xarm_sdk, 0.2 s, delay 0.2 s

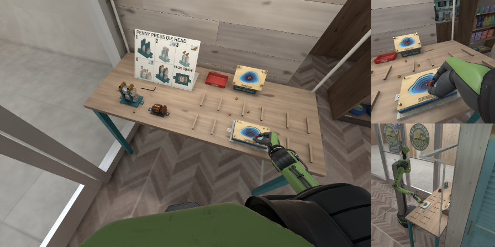R 425 -412 73, 54 35 -77, 54 -84 0, 1, tips 15 36 124, 16 58 125, 7 45 63, -10 43 56. Base. Head -8 58. Camera 118 -10 782, 53 -7 -85, -14 -99 0
arm.set_servo_cartesian([425.3, -412.1, 72.6, -179.8, -40.1, 32.6])
arm.set_gripper_position(5)
arm.move_thumb(15.0, 35.9, 124.2)
arm.move_index(15.7, 58.4, 125.4)
arm.move_middle(6.7, 44.7, 62.7)
arm.move_ring(-9.9, 43.2, 55.5)
base.move(0.0, 0.0, 0.0)
head.move(-8.1, 57.9)

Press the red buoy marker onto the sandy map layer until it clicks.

arm.set_servo_cartesian([451.1, -414.1, 72.1, -181.8, -39.7, 32.4])
arm.set_gripper_position(0)
arm.move_thumb(16.1, 46.5, 120.3)
arm.move_index(17.6, 48.4, 121.6)
arm.move_middle(6.6, 44.6, 63.4)
arm.move_ring(-9.9, 43.3, 55.4)
